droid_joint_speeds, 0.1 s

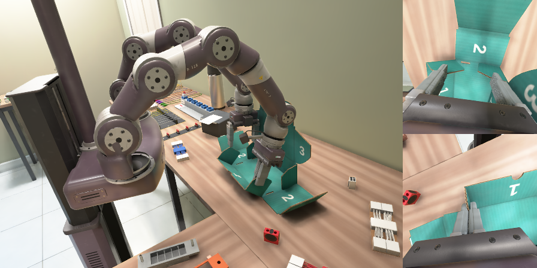R joints -5 45 19 84 0 53 -1, 417 -156 951, -36 -4 -93, -11 99 0, 6. L joints -15 30 37 76 4 44 -72, 445 71 973, -12 -2 -99, 99 11 -12, 91. Torso joints 797. Base. Camera 173 -792 1461, 12 89 -44, 97 -20 -13

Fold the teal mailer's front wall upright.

[-0.02, 0.01, -0.02, -0.04, -0.01, -0.05, 0.05, 1.00, 0.01, 0.13, -0.08, -0.11, 0.11, 0.10, 0.31, 0.00, 0.000, 0.000, 0.000, 0.00]
